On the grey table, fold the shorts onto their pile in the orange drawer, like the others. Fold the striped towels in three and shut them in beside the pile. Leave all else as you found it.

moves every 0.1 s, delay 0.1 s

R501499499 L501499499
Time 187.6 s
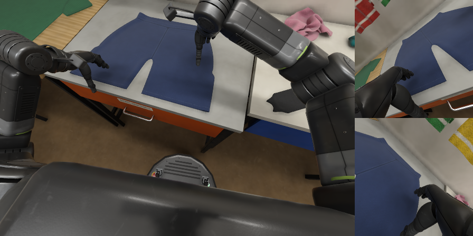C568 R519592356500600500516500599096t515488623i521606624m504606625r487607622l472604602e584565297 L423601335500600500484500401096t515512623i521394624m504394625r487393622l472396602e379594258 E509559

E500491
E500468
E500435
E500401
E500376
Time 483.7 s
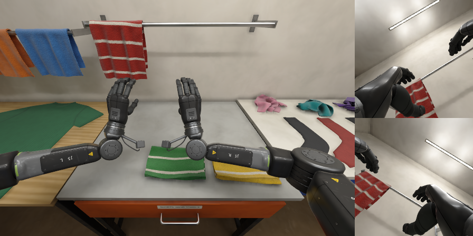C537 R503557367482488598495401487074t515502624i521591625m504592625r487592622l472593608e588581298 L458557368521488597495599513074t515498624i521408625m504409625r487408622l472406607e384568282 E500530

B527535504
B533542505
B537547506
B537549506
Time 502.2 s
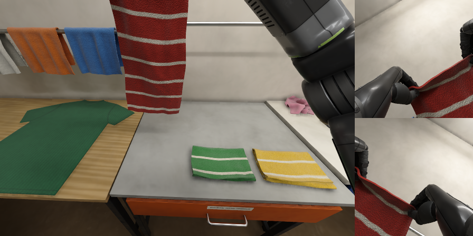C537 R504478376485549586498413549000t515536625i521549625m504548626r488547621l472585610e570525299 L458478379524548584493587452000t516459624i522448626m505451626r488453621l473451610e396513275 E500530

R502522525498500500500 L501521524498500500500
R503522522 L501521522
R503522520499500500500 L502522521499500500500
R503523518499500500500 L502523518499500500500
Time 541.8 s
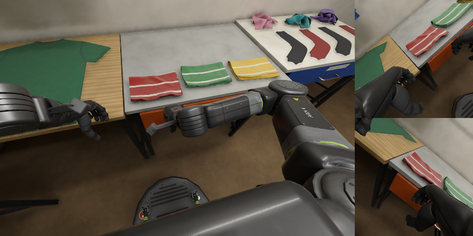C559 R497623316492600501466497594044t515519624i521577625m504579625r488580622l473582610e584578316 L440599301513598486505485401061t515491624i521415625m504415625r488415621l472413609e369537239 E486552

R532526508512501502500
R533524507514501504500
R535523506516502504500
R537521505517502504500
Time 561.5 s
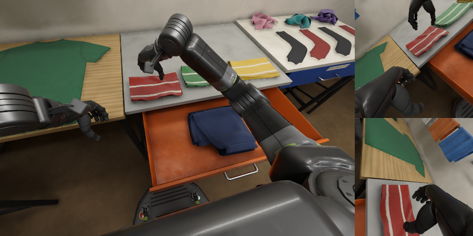C559 R476592359504598520413493549065t515507625i521587625m504587625r488588622l473587610e561585318 L440599300513598486505485401061t515491624i521415625m504415625r488415621l472413609e369537239 E486552

R475510504492483498500
R477511504493482498500
R479513504494482498500
R481514503494482498500
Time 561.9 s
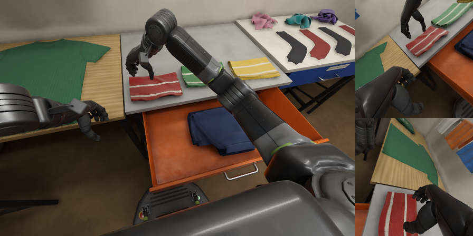C559 R465596360504599510403501526065t515507625i521587625m504587625r488588622l473587610e549581320 L440599300513598486505485401061t515491624i521415625m504415625r488415621l472413609e369537239 E486552

R483515503495482498500
R485515503495482498500
R487517503495482498500
R489517502496483499500e470482498
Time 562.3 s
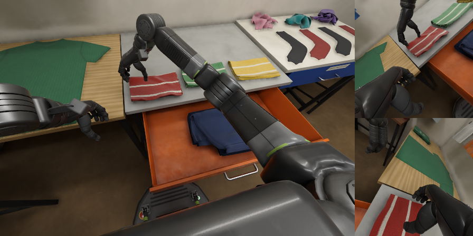C559 R457603362506600502400506499065t515507625i521587625m504587625r488588622l473587610e538576320 L440599300513598486505485401061t515491624i521415625m504415625r488415621l472413609e369537239 E486552

R494511501498489500500e482486499
R499502501500496500500
R502499500
hold
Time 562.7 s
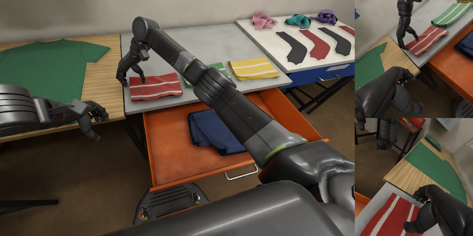C559 R454608363507600499402507482065t515507625i521587625m504587625r488588622l473587610e530571319 L440600300513598486505485401061t515491624i521415625m504415625r488415621l472413609e369537239 E486552

hold
hold
hold
R502498498
R503498497
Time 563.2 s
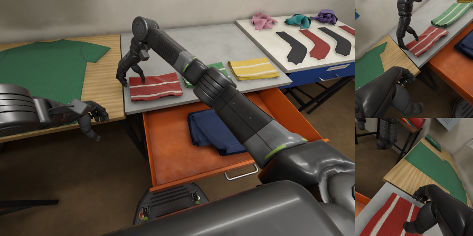C559 R454608363507600499402507482065t515507625i521587625m504587625r488588622l473587610e530571319 L440599300513598486504485401061t515491624i521415625m504415625r488415621l472413609e369537239 E486552

hold
hold
hold
R499505499i500501500m500501500l500503499
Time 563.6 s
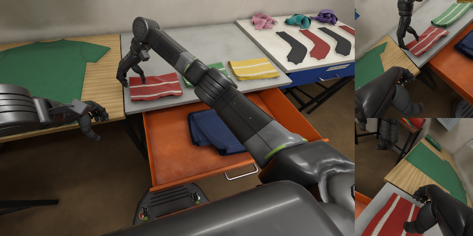C559 R455608362507600499402507482065t515507625i521587625m504587625r488588622l473587610e531572319 L440599300513598486505485401061t515491624i521415625m504415625r488415621l472413609e369537239 E486552

R498511497
R499514497
R500513498
R500514499
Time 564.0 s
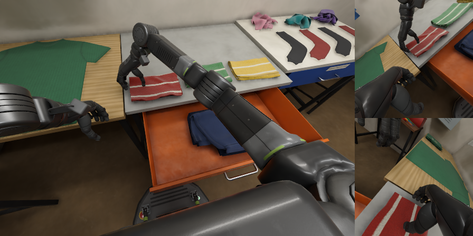C559 R454613362507600499402507482066t515507625i521587625m504588625r488588622l473588610e530574319 L440599300513598486505485401061t515491624i521415625m504415625r488415621l472413609e369537239 E486552

R501514499
R501512499e501501500
R501509499e502498501
R502504499e502498502
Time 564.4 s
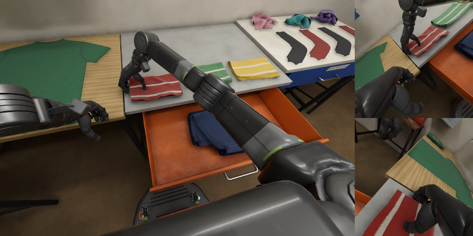C559 R454618361508600499402507482066t515506625i521587625m504588625r488588622l473588610e530576318 L440599300513598486505485401061t515491624i521415625m504415625r488415621l472413609e369537239 E486552

R502502499e500501500
hold
Rt501500500
hold
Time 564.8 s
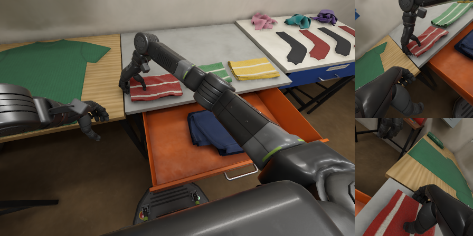C559 R454619362508600500402508482067t515506624i521587625m504588625r488588622l473588610e530575318 L440600301513598486505485401061t515491624i521415625m504415625r488415621l472413609e369537240 E486552

hold
R503502500t501505500i500495500m500495500r500495500l499498500
R504502500l499498500
R505502500t500505500i500495500m500495500r500495500l499499499
R504502500t500505500i500495500m500495500r500495500l499502499
R504502500t500505500i500495500m500495500r500495500l499503498
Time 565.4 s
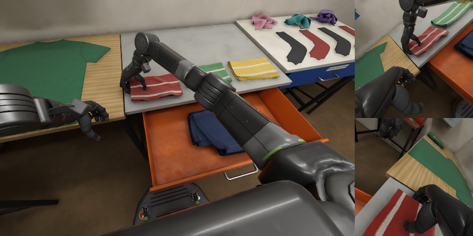C559 R454619362508600500402508482059t515509624i521583625m504583625r488583622l473583611e531575319 L440600301513598486505485401061t515491624i521415625m504415625r488415621l472413609e369537240 E486552

R505503500t500505500i500495500m500495500r500495500l499505498
R505503500t500505500i500495500m500495500r500495500l499508498
R505503500t500505500i500495500m500495500r500495500
R505503500t500505500i500495500m500495500r500495500
